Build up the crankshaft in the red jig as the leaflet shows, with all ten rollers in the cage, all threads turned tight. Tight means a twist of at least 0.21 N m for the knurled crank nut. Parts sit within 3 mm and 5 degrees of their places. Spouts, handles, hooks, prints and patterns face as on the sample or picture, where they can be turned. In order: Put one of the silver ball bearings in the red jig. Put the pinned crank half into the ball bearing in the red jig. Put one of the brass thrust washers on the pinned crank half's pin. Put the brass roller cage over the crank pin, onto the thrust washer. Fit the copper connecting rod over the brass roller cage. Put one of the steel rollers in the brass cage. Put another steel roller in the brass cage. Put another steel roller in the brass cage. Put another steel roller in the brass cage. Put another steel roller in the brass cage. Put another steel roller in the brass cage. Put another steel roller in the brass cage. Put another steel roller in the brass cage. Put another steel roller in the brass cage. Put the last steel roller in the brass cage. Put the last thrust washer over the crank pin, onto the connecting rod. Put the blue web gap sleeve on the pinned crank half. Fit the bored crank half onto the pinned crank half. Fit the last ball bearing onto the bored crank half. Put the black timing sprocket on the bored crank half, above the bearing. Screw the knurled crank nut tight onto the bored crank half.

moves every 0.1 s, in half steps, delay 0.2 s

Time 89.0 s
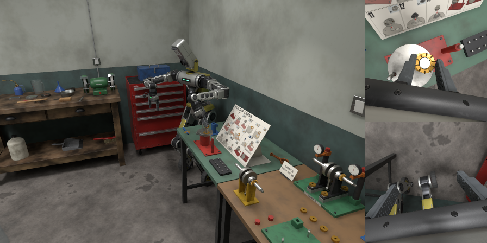C522 R428692786500600500434500575110e408645855 L538673639546587480473493404035e573627690

L500504498500510500500
L500504498500508500500
hold
L500500500500502500500
hold
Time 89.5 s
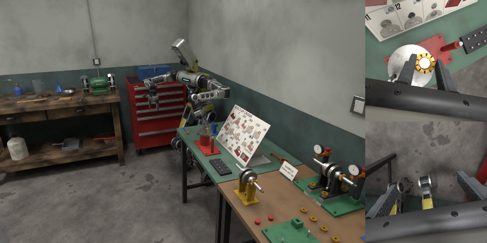C522 R428692786500600500434500575110e408645855 L538673638544587477466493406035e574627691

hold
L500502500
L502504500
L502506502
L500508502
L500510500
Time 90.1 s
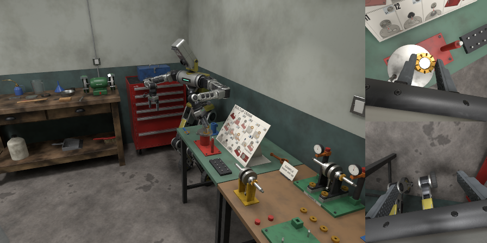C522 R428692786500600500434500575110e408645855 L539674638544587477466493406035e575628691

L500512500
L500512500
L500510500
L500510500
L500512500
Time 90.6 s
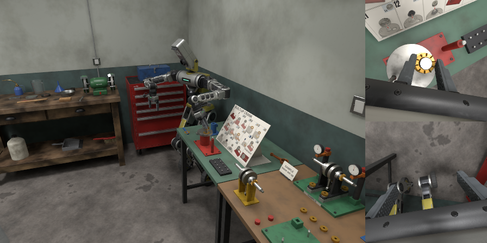C522 R428692786500600500434500575110e408645855 L539677638544587477466493406035e575628691

L500512500
L500512500
L500510500
L500510500
L500512500
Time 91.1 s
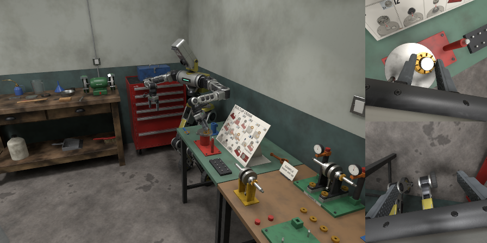C522 R428692786500600500434500575110e408645855 L539680638544587477466493406035e574629691

L500512500
L500510500
L500508500
hold
L500504500
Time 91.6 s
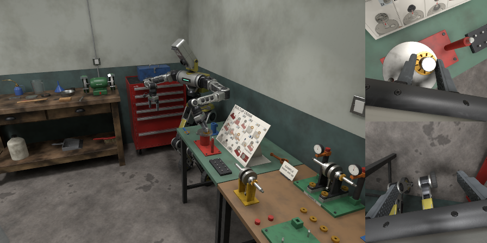C522 R428692786500600500434500575110e408645855 L539683638544587477466493406035e574630691

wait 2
L500498500
L500490500
L500480500
L500476500
L500476500
L500476500
